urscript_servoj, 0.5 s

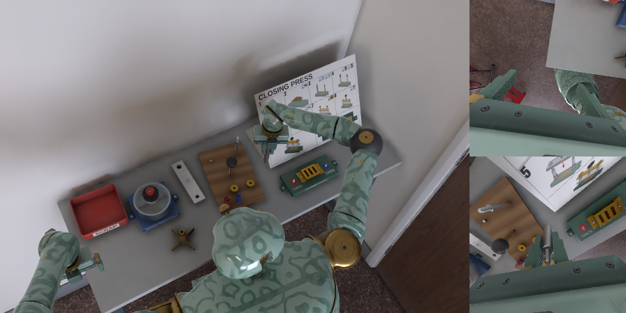R joints 119 48 -116 93 -105 92 -144, 539 -289 151, 1 1 -100, -38 -93 -2, 17. L joints 19 131 -14 130 143 -75 44, 335 399 231, 0 0 -100, 0 -100 0, 110. Torso joints 274. Base. Camera -220 235 1559, 47 -25 -85, -42 -91 3
servoj([2.0750, 0.8385, -2.0180, 1.6270, -1.8395, 1.6071, -2.5137]) # right
rq_move(215) # right
servoj([0.3334, 2.2869, -0.2528, 2.2655, 2.4915, -1.3059, 0.7757]) # left
rq_move(0) # left
set_torso([0.274])
set_base([0.000, 0.000, 0.0000])

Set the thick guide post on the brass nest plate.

servoj([2.1399, 1.1701, -2.1316, 1.9164, -1.9533, 1.5830, -2.8419]) # right
rq_move(255) # right
servoj([0.3311, 2.2866, -0.2520, 2.2642, 2.4899, -1.3057, 0.7758]) # left
